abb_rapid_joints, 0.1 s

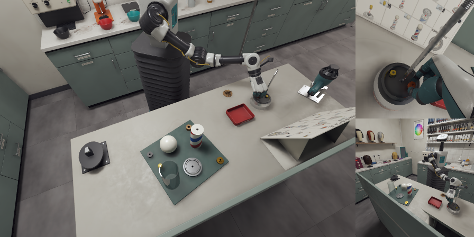R joints 46 -12 55 -40 -73 66, 671 -186 67, 16 7 -98, 59 -81 4, 1, tips 14 35 124, 16 57 125, 6 45 63, -10 42 56, -22 42 51. Torso joints 370. Base. Camera 469 -988 841, -22 52 -82, 94 34 -4
MoveAbsJ [45.6,-12.2,54.8,-39.6,-73.0,66.5], vmax, fine, tool0;
g_MoveTo 1.0;
Set_thumb [14.0,35.1,123.6];
Set_index [16.1,56.9,125.0];
Set_middle [6.5,45.2,63.0];
Set_ring [-10.2,42.5,56.2];
Set_little [-21.7,41.6,51.3];
Set_torso [370.5];
Set_base [0.0,0.0,0.0];

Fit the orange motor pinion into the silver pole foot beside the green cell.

MoveAbsJ [44.9,-12.1,53.5,-39.7,-71.9,67.3], vmax, fine, tool0;
g_MoveTo 0.0;
Set_thumb [22.0,64.1,110.6];
Set_index [22.1,28.9,111.0];
Set_middle [6.4,45.2,63.0];
Set_ring [-10.4,42.8,56.1];
Set_little [-21.2,41.5,51.2];
Set_base [0.1,0.0,0.0];
